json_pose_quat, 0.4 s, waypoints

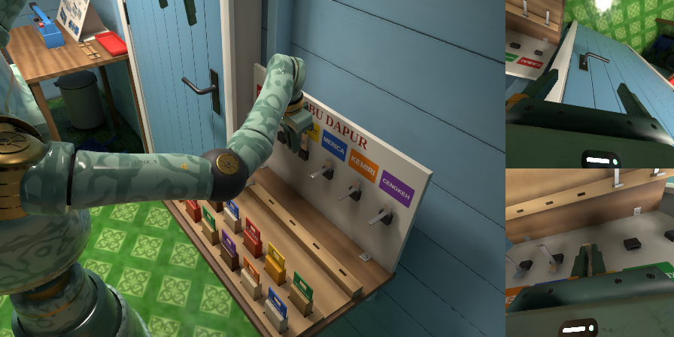R 630 -193 194, 20 0 -98, 0 100 0, 9. L 522 164 445, 18 14 -97, -16 98 11, 110. Base. Camera 98 -777 780, 44 63 -64, 82 -57 0
{"right": {"position": [0.630, -0.193, 0.194], "rotation": [0.100, 0.000, 0.995, 0.000], "gripper": 0.009}, "left": {"position": [0.522, 0.164, 0.445], "rotation": [0.096, -0.075, 0.991, 0.064], "gripper": 0.110}, "base": [0.000, 0.000, 0.000]}

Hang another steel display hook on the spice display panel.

{"right": {"position": [0.630, -0.193, 0.189], "gripper": 0.000}}
